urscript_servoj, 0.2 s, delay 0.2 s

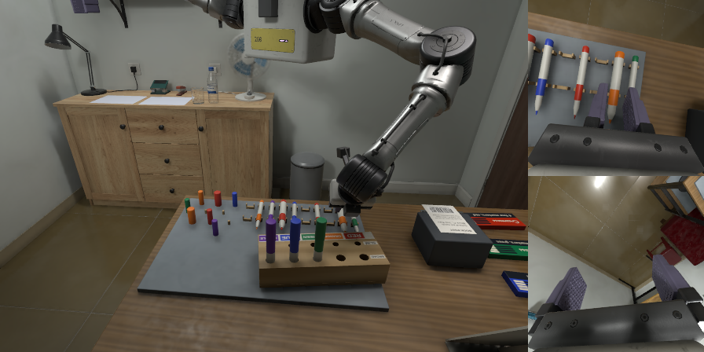R joints 119 46 -106 85 109 -97 37, 565 -313 1306, 0 0 -100, 0 100 0, 94. L joints 46 71 -84 81 111 -81 39, 322 484 865, -49 -41 -77, -64 77 0, 25. Torso joints 443. Camera 911 791 1279, -62 -63 -47, -71 70 0
servoj([2.0775, 0.8032, -1.8568, 1.4806, 1.9063, -1.6891, 0.6464]) # right
rq_move(0) # right
servoj([0.8043, 1.2441, -1.4636, 1.4131, 1.9405, -1.4203, 0.6852]) # left
rq_move(188) # left
set_torso([0.443])

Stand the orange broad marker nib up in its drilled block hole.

servoj([0.7788, 1.2165, -1.4665, 1.3712, 1.9443, -1.4056, 0.6584]) # left
